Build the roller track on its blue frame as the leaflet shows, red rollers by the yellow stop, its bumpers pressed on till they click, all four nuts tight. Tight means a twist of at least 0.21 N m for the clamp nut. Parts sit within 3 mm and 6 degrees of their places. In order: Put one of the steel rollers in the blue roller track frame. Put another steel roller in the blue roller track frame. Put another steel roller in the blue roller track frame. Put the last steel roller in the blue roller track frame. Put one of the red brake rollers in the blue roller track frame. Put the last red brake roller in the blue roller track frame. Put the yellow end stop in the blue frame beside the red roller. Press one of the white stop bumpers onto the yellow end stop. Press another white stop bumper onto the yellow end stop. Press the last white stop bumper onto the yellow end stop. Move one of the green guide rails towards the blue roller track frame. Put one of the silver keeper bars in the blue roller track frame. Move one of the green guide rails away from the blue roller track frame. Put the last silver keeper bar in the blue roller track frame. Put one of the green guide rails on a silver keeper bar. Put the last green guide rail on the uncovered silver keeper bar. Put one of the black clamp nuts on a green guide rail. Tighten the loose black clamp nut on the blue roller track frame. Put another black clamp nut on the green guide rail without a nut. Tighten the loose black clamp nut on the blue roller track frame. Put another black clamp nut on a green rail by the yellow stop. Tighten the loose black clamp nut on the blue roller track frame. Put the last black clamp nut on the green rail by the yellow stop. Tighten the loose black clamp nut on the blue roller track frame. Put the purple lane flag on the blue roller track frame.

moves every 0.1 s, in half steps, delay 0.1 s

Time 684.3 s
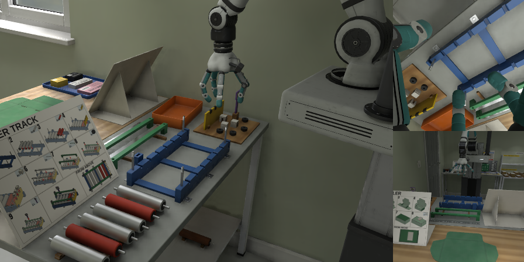C525 R525619568510599495415511551082t500444647i613464629m527537647r473537647l387464629e569476534

R438498409493576498500t500510500m497495500r503495500
R441498406493574498500t500511500m497495500r503495500
R442498403494574499500t500511500m497496500r503496500
R445498401493576501500t500511500
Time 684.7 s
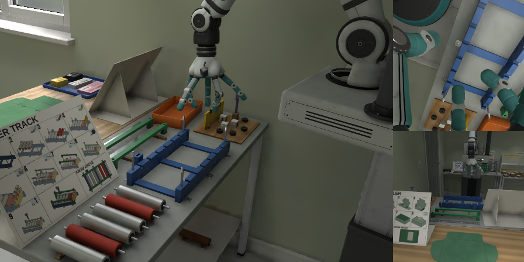C525 R513619550509599488448515584064t500455647i613464629m522530647r478530647l387464629e563477528

R450498397493576501500t500505498i500500501m496495498r504495498l500500501
R454498393493574501500t500514495i498500502m492489495r508489495l502500502
R458498395492572503500t500503500i500500501m500501500r500501500l500500501
R465496408492564503500m502503501r498503501
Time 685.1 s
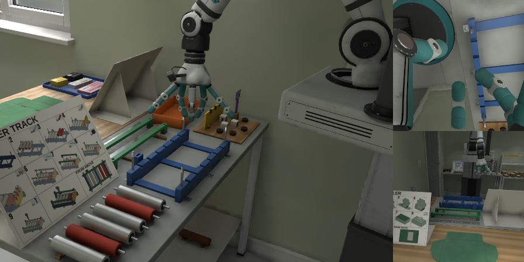C525 R501619527501598482500518598045t500466645i613463629m517524645r483524645l387463629e560477520

R473496424494552502500
R484498447495536504500t500498501
R492498468497520502500
R499498486498508501500
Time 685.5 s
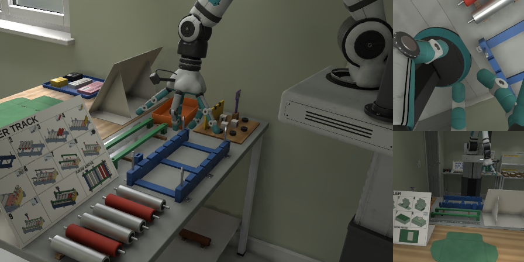C525 R495619509492598480539522590049t500467647i613463629m519526646r481526646l387463629e560476513

hold
hold
hold
hold
hold
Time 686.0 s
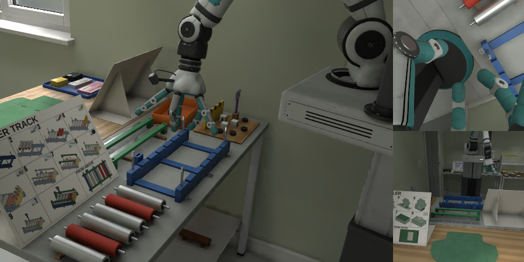C525 R495619508491597480540522589049t500467647i613463629m519526646r481526646l387463629e560476513

hold
hold
R504496502
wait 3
B504501500
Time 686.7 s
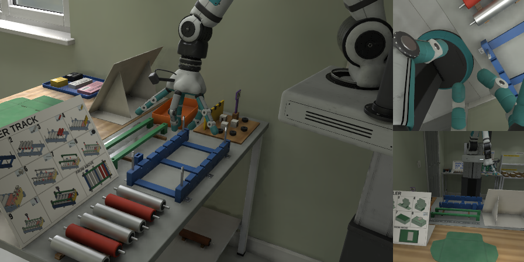C525 R495619508491597480540522589049t500467647i613463629m519526646r481526646l387463629e560476513

B513504500
B525507500
B535510500
B541512500
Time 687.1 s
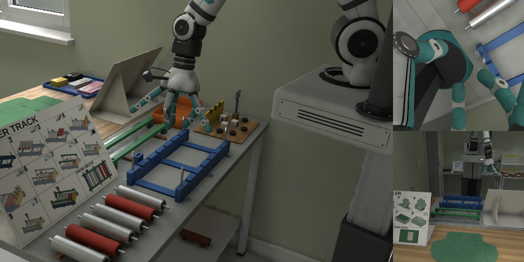C525 R491619510491597480540522589049t500467647i613463629m519526646r481526646l387463629e555476514

B541512500
B535511500
B526508500
B514504500
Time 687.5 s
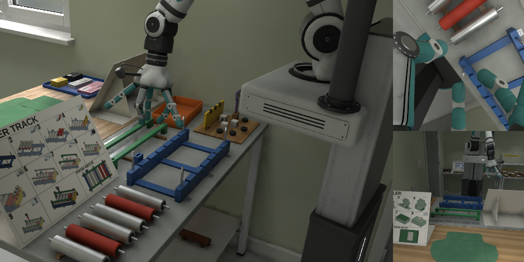C525 R471619516491597479540522589049t500467647i613463629m519526646r481526646l387463629e538476520

hold
hold
hold
hold
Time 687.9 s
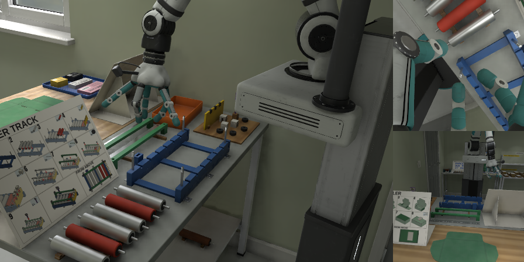C525 R470619517491597480540522589049t500467647i613463629m519526646r481526646l387463629e536475521

hold
hold
hold
hold
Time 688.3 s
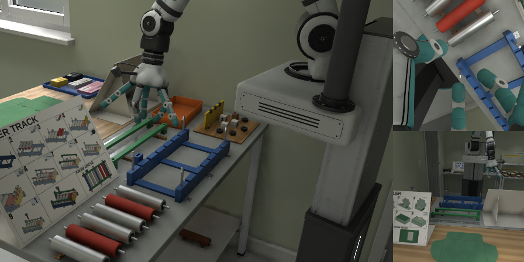C525 R469619517491598480540522589049t500467647i613463629m519526646r481526646l387463629e535476521

hold
R503506500e497508500
R503516500e497520500
R503528500e500532500
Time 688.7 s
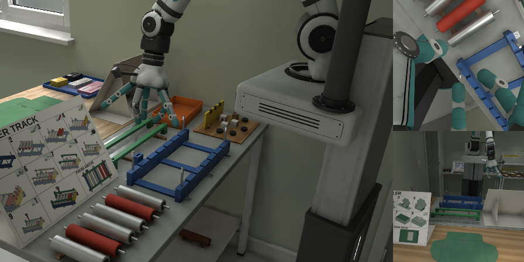C525 R470620517491597480540522589049t500467647i613463629m519526646r481526646l387463629e535476521

R503538500e500540500
R503548500e494546499
R503550500e493548501
R503546500e496546501
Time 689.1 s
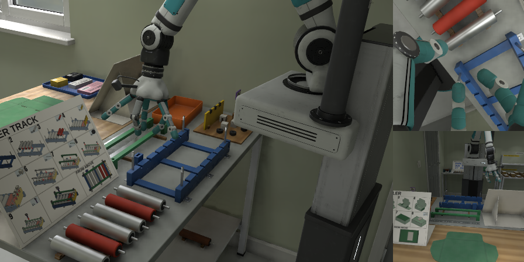C525 R470628517491597480540522589049t500467647i613463629m519526646r481526646l387463629e534484521

R503542500e498544501
R503540500e500542500
R503540500e500542500
R503540500e500542500
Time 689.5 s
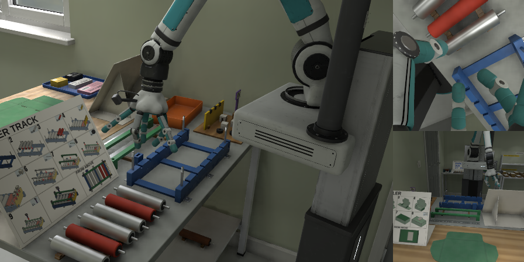C525 R469639517491597480540522589049t500467647i613463629m519526646r481526646l387463629e534494521

R503538500e502542499
R503540500e500544500
R503540500e500544500
R503542500e497544500
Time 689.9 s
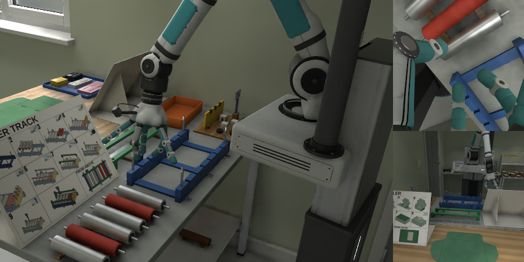C525 R470647517491597480540522589049t500467647i613463629m519526646r481526646l387463629e534503521

R503540500e500542500
R503540500e500542500
R503538500e502542499
R503538500e502542499
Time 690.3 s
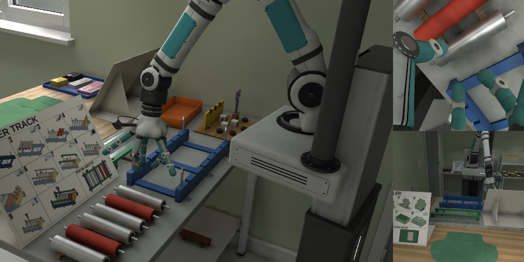C525 R470658517491597480540522589049t500467647i613463629m519526646r481526646l387463629e534512521

R503532500e506540498
R504522502e507530499
R504510502e504516499
hold
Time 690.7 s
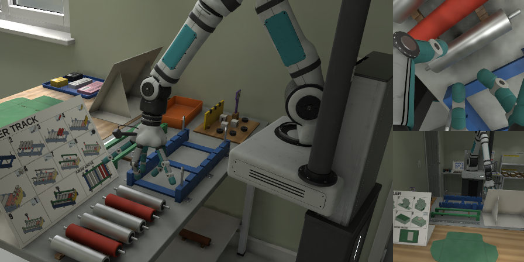C525 R470664517491597480540522589049t500467647i613463629m519526646r481526646l387463629e535520521

hold
R500492500
R497488500
R496510501
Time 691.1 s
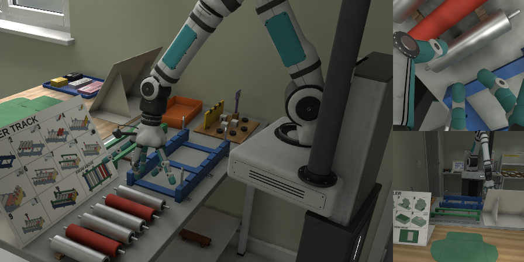C525 R469663517491598480540522589049t500467647i613463629m519526646r481526646l387463629e535521521

R496540501
R497558500
R500556500
R503542500500502503500
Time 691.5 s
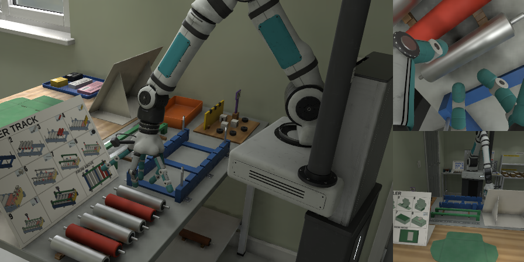C525 R468672517491598480540522589049t500467647i613463629m519526646r481526646l387463629e530524522

R503524500
R503510500
R503502500500500500500
hold
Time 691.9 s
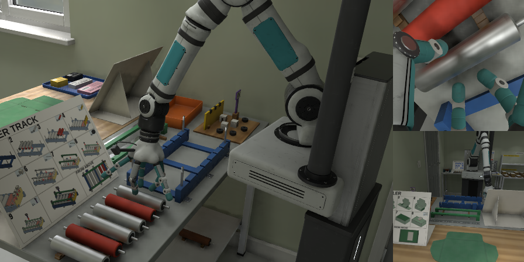C525 R468677517490597479541523588049t500467647i613463629m519526646r481526646l387463629e525528522

hold
hold
R503506500
R503514500
R501522502
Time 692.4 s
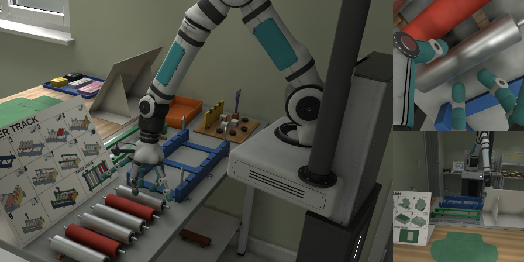C525 R468678517491597479541523588049t500467647i613463629m519526646r481526646l387463629e525528522

R501526502
R504524502
R503518500
hold
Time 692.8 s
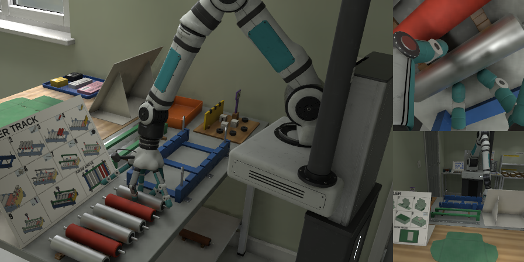C525 R468683517491597479541523588049t500467647i613463629m519526646r481526646l387463629e521531523

R503502500
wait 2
Rt500502500m500499500r501499500
Rt500505500m498497500r502497500
Rt500505500
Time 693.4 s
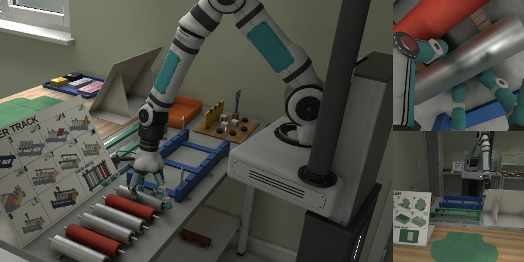C525 R468684517491597479541523588049t500467647i613463629m519526646r481526646l387463629e520532523

Rt500505500m497497500r502496500
Rt500505500m497497500r502496500
Rt500500499m497496500r503496500
R503498500t500502499m500499500r501499500
Rt500514493i497501502m494491495r507491495l503501502
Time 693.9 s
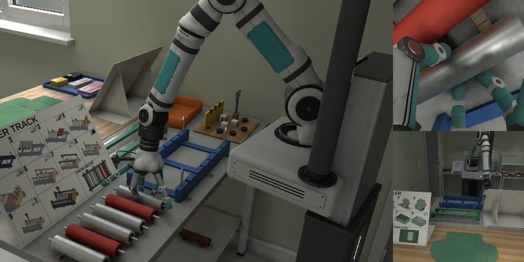C525 R468684517491597479541523588040t500472647i613463629m516523647r483523647l387463629e520532523

Rt500527486i495502505m489483489r512483489l505502505
Rt500533479i494502505m484477484r516477483l506502505
Rt500531480i494502505m486477485r514477485l506502505
Ri506498494r512477485l495498494
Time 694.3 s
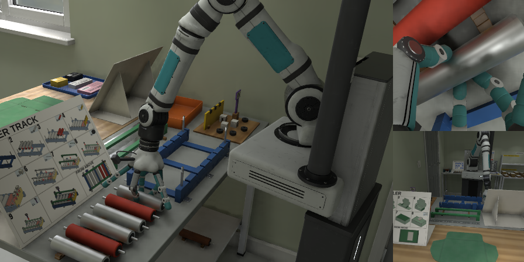C525 R468684517491597479541523588036t500474646i610464632m514522646r486522646l390464632e520532523

Ri506498495m489477486l494498495
Ri506498495r511477486l494498495
Ri506498494l494498494
Ri506498494r510477486l494498494
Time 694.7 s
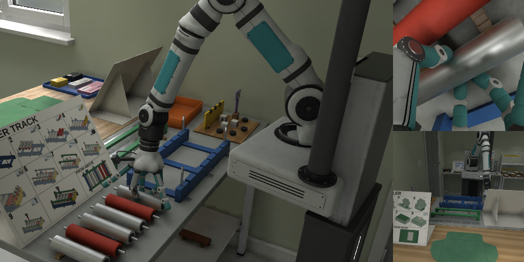C525 R468684517491597479541523588034t500475646i610465632m513522645r487522645l392465633e520532523

Rm490477486l495498495
Ri501499498l499500499
hold
hold
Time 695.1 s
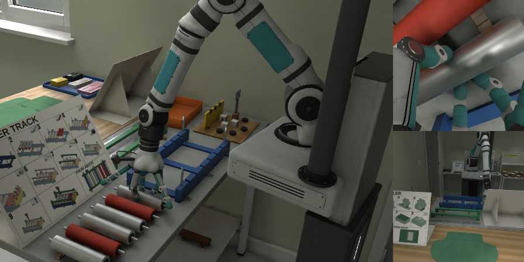C525 R468684517491597479541523588034t500475646i615463627m513522645r487522645l386463628e520532523

hold
R503486500
R503474500
R503460500
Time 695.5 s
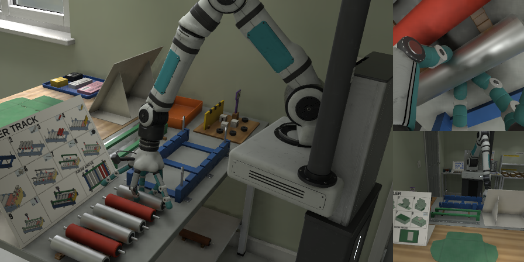C525 R468684517491597479541523588034t500475646i613463628m513522645r487522645l387464629e520532523

R503448500
R501436502
R501428502
R505416506
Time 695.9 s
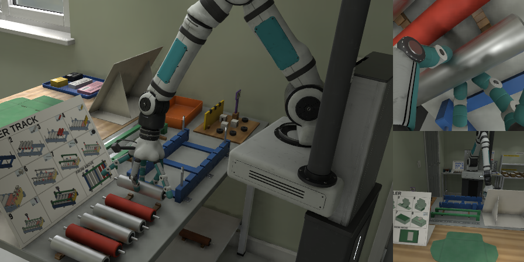C525 R468675517490597479541523588034t500475646i613463628m513522645r487522645l387464629e528526522

R510408515
R522418541
R535440567
R541470585
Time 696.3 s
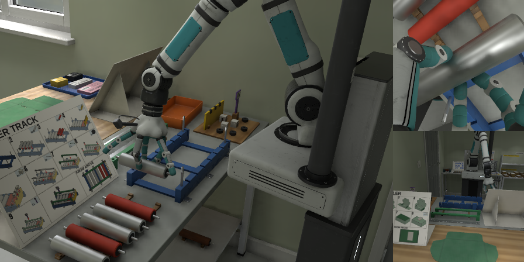C525 R470656521490597480541523588034t500475646i613463628m513522645r487522645l387464629e542517522

R542496589
R540528583
R536554571
R524570547
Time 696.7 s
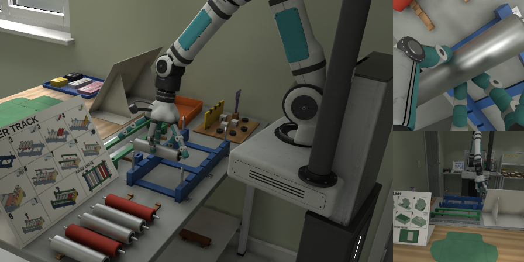C525 R478654539490597479541523588034t500475646i613463628m513522645r488522645l387464629e546516528

R515570526
R509554511
R505532503
R503512500
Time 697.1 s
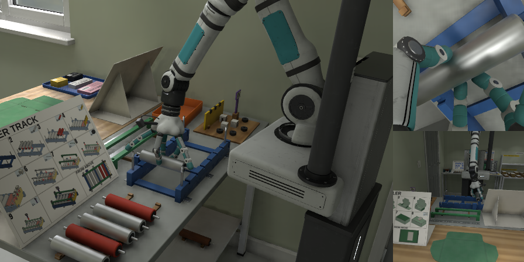C525 R482669546491597479541523588034t500475646i613463628m513522645r488522645l387464629e537522535

hold
R503498500
hold
hold
R503504500
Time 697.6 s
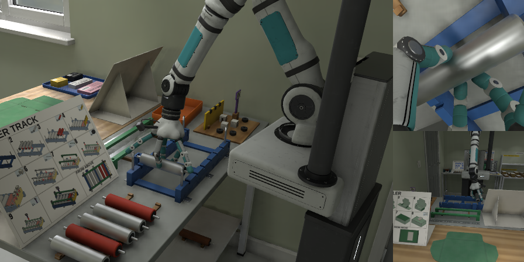C525 R482671546491597479541523588034t500475646i613463628m513522645r488522645l387464629e536523536

R503512500
R502518499
R502520499
R503522500
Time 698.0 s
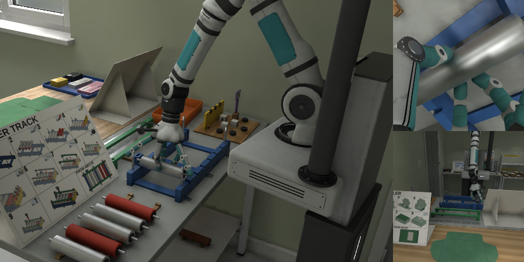C525 R482674546491597479541523588034t500475646i613463628m513522645r488522645l387464629e534524537

R504520502501500502500
R503518500
R503514500
R503508500
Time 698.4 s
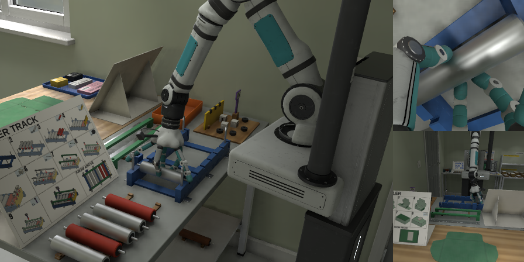C525 R482679546490597480541522588034t500475646i613463628m513522645r488522645l387464629e531527538

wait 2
Rt500523486i499501501m492483490r508483490l501500500
Rt500508496i499500500m497494497r503494497l501500500
Rt500499500i501500500m500500501r499500500l499500500
Ri501499499m501500500
Rm501500500r499500500
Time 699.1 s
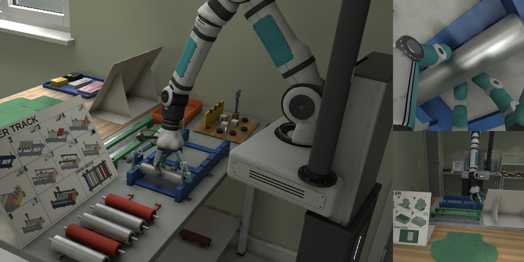C525 R482680546490597480541522589037t500473646i614463628m513523646r487523645l387464629e530528539

R502498499t500500499i499500500m501500500r499500500
R502486499t500498500m502502500r498502500
R503472500t500496499m503503499r497503499
R503450500500498500500t500497500m503503499
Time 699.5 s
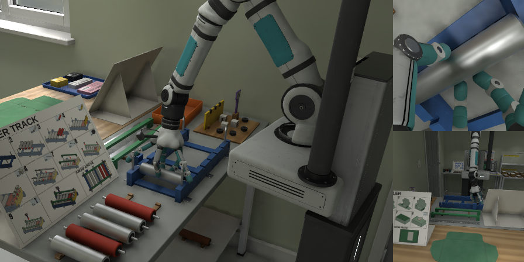C525 R482678546490597480541522588041t500471646i612463629m514525646r486524645l387464629e530527538

R499434496501494502500t500497500i501500499m502501500r498501500
R483428465504480502500i501500500m502501501r498501501
R465434433508464504500i500501501m502500502r497500502
R450456407514446504500m502500501r498500501
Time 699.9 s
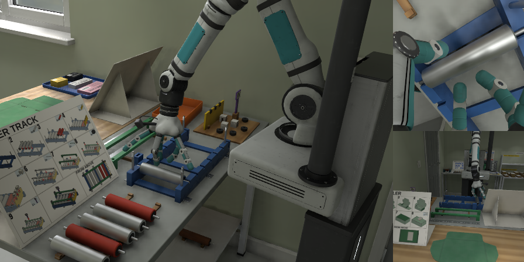C525 R480666543490598481535522591047t500468646i612463629m517526645r483526645l387464629e538521532

R443480395517432505500t500499501i500500501r498500501
R445492398517422505500m501500500
R454496409515416503500
R461498421514414502500
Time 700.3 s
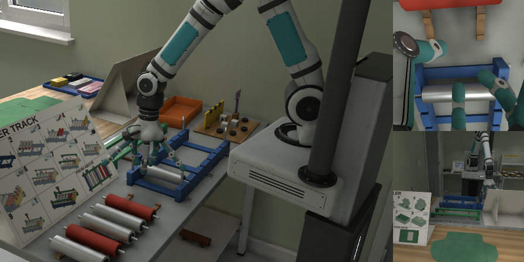C525 R469661522495599489488510599049t500467647i613463629m519526646r481526646l387464629e537520520

R461498428513414500500
R465498433513416497500
R468498436513416497500
R469498438512414493500
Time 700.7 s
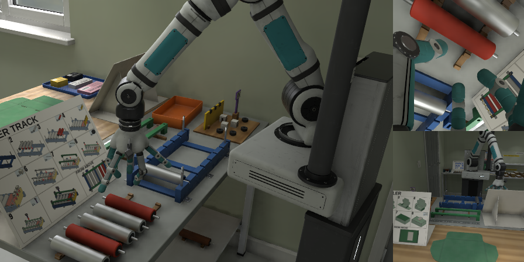C525 R460661504500600500425500566050t500467647i613463629m519527646r481527647l387464629e531523512

R469498438511414491500
R466498438510414490500
R468498436509416488500
R466500435508416484500
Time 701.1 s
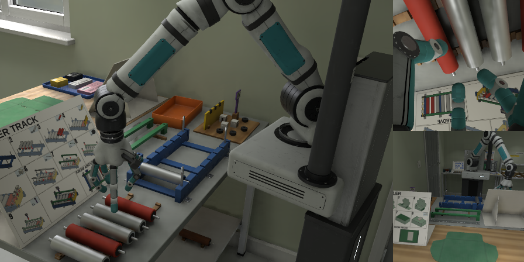C525 R453661491504599510400504508050t500467647i613463629m519527646r481527647l387464629e524529503

R464500429508416481500
R459504423507416479500
R455508413504416479500
R450520404504422479500
